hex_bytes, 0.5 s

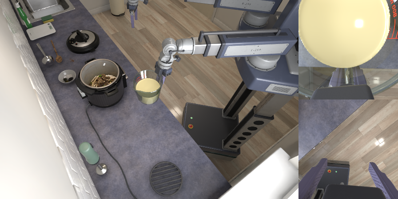R -92 815 1180, 0 100 0, 20 0 98, 80. L 59 810 626, -15 98 -14, -63 1 77, 15. Camera 1118, 1 83 55, 100 -1 0

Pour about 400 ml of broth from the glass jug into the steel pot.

8008008008008008000008B780A83272C7D4C01FFF
